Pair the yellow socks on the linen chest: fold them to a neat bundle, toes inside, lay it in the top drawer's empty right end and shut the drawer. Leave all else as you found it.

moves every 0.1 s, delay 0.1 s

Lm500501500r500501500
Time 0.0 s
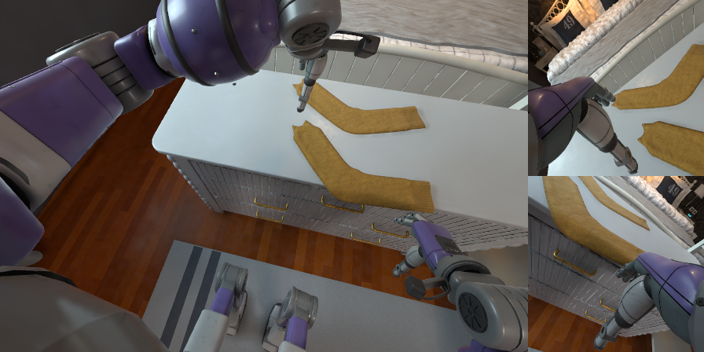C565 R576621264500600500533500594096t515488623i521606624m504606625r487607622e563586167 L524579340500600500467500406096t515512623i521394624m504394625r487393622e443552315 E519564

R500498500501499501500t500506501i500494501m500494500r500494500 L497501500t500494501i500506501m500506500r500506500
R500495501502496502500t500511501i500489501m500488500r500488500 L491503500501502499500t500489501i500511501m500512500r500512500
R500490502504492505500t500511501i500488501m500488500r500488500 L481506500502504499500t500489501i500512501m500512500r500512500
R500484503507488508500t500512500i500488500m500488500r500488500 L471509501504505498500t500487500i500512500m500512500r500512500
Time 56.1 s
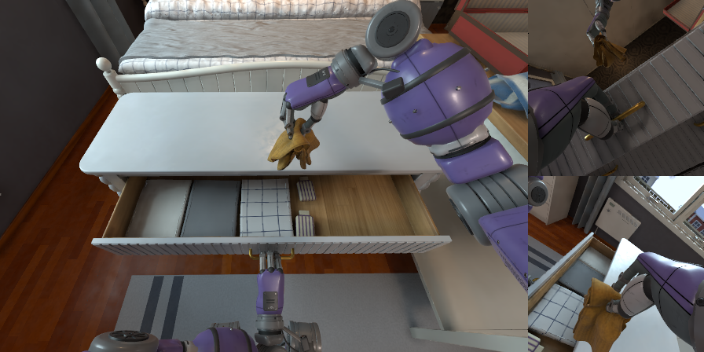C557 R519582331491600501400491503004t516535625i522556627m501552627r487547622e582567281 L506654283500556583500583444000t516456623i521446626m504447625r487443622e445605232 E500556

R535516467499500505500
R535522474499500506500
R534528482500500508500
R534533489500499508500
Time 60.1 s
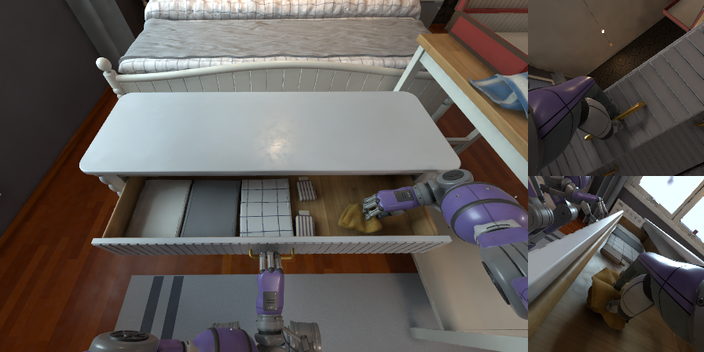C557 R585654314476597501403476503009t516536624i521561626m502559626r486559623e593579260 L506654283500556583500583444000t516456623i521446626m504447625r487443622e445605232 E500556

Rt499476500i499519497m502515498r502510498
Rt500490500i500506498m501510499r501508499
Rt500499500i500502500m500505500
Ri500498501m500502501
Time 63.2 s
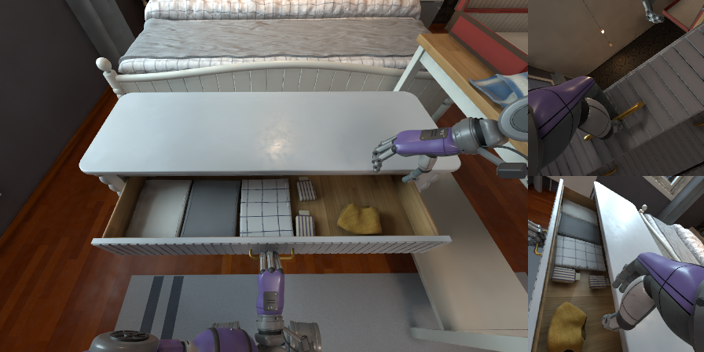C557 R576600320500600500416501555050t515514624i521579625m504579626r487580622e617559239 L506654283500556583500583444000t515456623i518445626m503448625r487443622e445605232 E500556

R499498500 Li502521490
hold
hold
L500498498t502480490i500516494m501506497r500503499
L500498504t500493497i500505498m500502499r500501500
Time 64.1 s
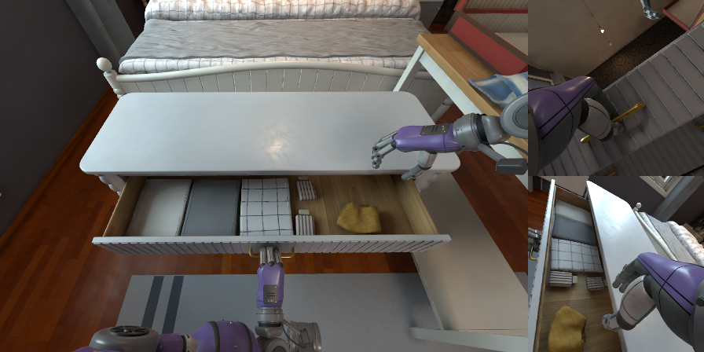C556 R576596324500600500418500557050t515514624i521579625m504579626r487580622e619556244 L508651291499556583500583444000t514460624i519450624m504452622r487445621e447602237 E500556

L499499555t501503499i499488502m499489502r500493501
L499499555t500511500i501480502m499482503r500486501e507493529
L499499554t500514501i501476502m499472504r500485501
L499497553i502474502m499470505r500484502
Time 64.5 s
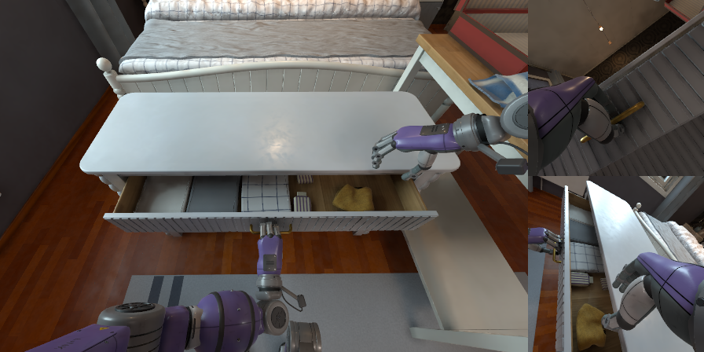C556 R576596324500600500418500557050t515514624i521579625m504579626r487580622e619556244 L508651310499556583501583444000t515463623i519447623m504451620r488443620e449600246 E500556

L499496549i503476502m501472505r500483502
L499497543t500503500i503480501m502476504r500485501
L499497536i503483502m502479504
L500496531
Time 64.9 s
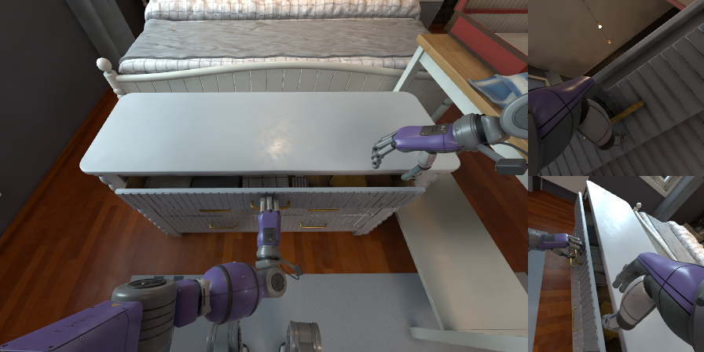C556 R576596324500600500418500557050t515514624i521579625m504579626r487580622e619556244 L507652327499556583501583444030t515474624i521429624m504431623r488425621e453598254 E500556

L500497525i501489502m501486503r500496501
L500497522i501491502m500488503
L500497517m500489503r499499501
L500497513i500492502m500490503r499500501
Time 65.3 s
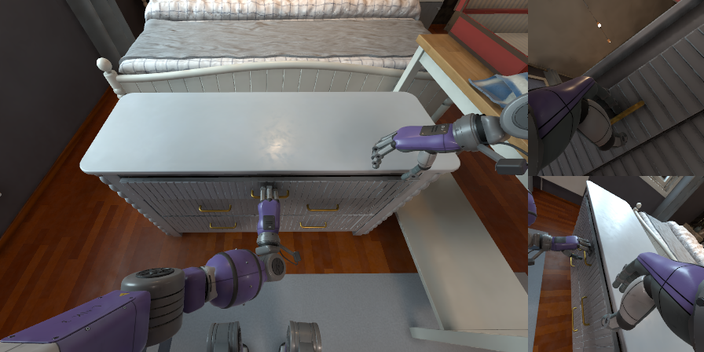C556 R576596324500600500418500557050t515514624i521579625m504579626r487580622e619556244 L507651334499556583501583444035t515476624i522426625m505426625r488421621e456596257 E500556

Li500493502m500491503r500502501
L500498509i500493502m499492503r500504500
Li500493502r500504500
Li500493502m499492503r500505499
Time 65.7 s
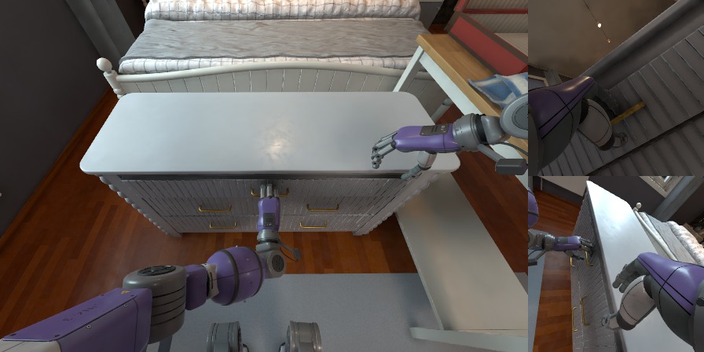C556 R576596324500600500418500557050t515514624i521579625m504579626r487580622e619556244 L508651336499556583501583444032t515476624i521429626m504428626r487425622e457596258 E500556

Lm499492503r500505500
L499500510i501493501m499493502
L499500511
L499500511m500493502
L499500511i501493500
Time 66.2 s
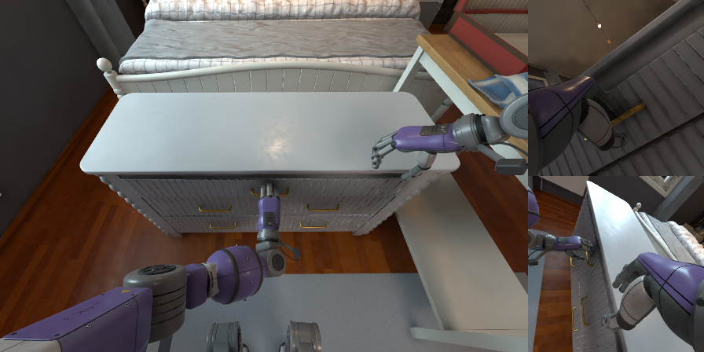C556 R576596324500600500418500557050t515514624i521579625m504579626r487580622e619556244 L508651337499555583501583445031t515476624i521430626m504429626r487429622e457596258 E500556

L499500511i501493501m500493503
L499501511
L499501511
L499501511m499493502
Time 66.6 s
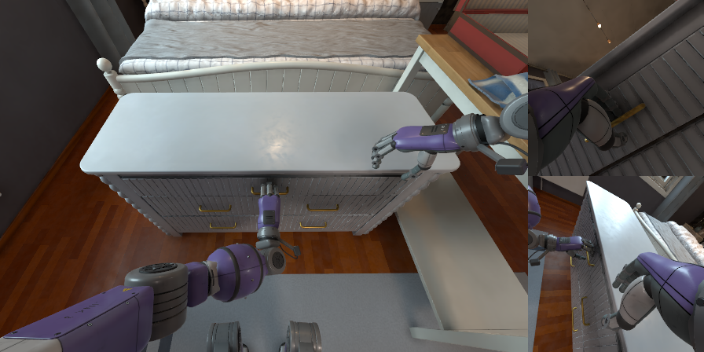C556 R576596324500600500418500557050t515514624i521579625m504579626r487580622e619556244 L508650338499555583501583445030t515476624i521431626m504430626r488430622e458596259 E500556

L499501511
L499501511i501492500
L498501512
L498501512
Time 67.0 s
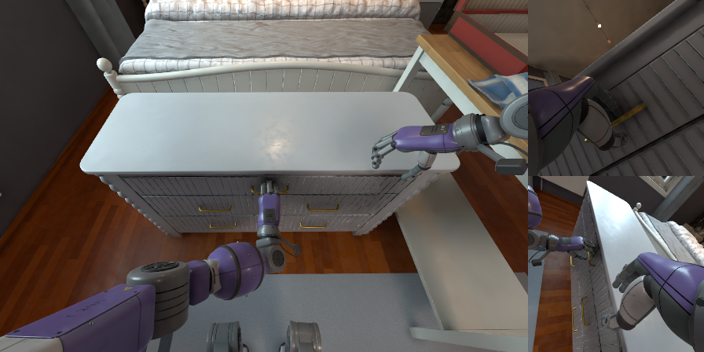C556 R576596324500600500418500557050t515514624i521579625m504579626r487580622e619557244 L508650339499555583501584445030t515476624i521431625m504431625r488430622e458595260 E500556

L500501500499500500500
L499502500i501491502
Lm500493502
L499500504i500496501m500495501
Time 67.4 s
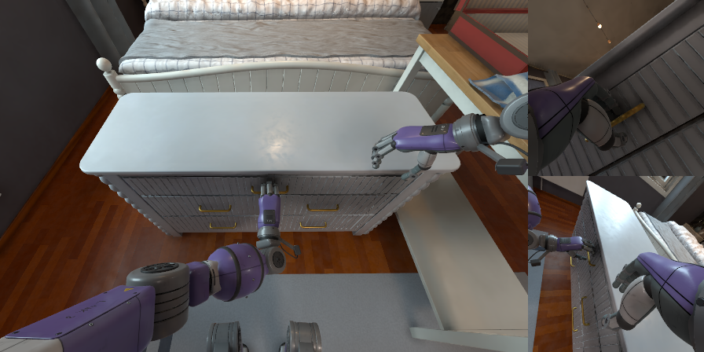C557 R575599320500600500418500558050t515514624i521579625m504579626r487580622e617559239 L507653335500555584500584445033t515476624i522427626m504428626r488430622e456598256 E500556

Li500497501m500496501
Li500498501m500497501
L499500503
L498498500i500499500m500498500
L498495494
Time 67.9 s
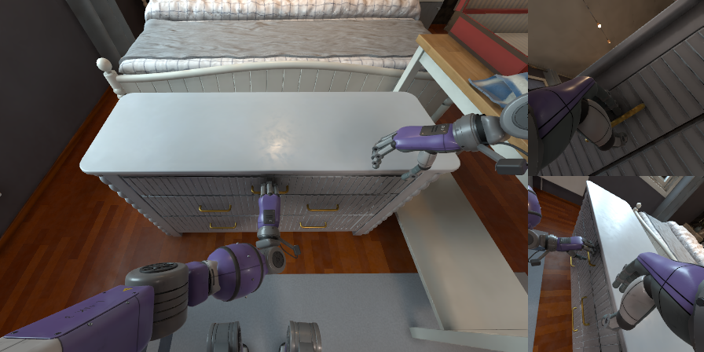C556 R576596324500600500418500557050t515514624i521579625m504579626r487580622e619556244 L508650338499555583501583445033t515475624i521428626m504428627r488430622e458596259 E500556

L499489486i499500500m500499500
L500485478i499503500m500503499
L500481472m500504499
L500480470i500503499
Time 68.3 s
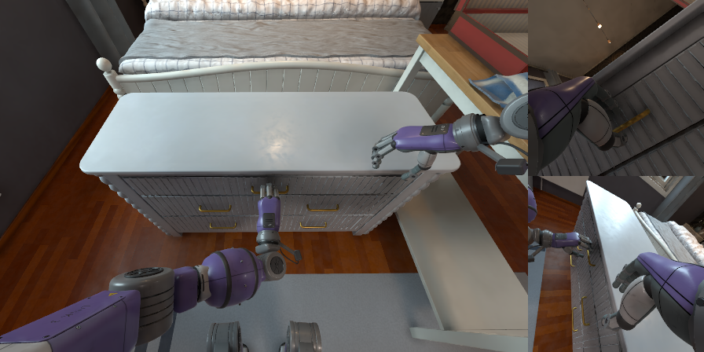C557 R575599320500600500418500558050t515514624i521579625m504579626r487580622e617559239 L506649329500556583500583444034t515475624i521428626m504427627r487430622e449599254 E500556

L500482473500500500500
L500487480
L500493491
L500498497
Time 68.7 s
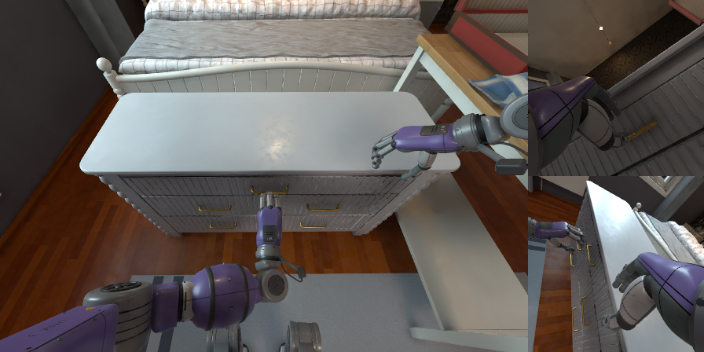C556 R576596324500600500418500557050t515514624i521579625m504579626r487580622e619556243 L507639321499556583501583444030t515476624i521431625m504430626r488430622e443598251 E500556

hold
hold
hold
hold
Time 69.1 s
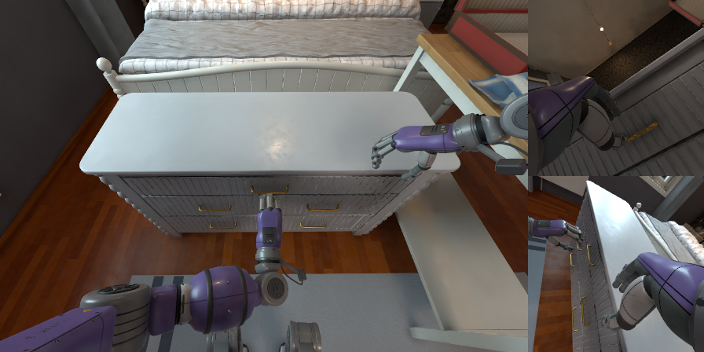C557 R575599320500600500418500558050t515514624i521579625m504579626r487580622e617559239 L506641317500556583500583444030t515476624i521431625m504430626r488430622e440601249 E500556

hold
hold
hold
hold
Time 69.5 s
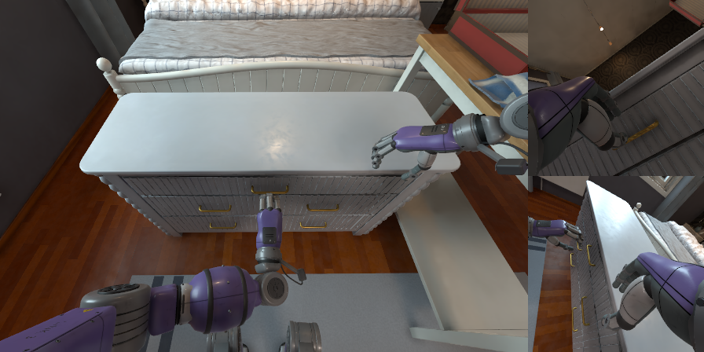C557 R575599320500600500418500558050t515514624i521579625m504579626r487580622e617559239 L506641317500556583500583444030t515476624i521431625m504430626r487430622e440601249 E500556

done
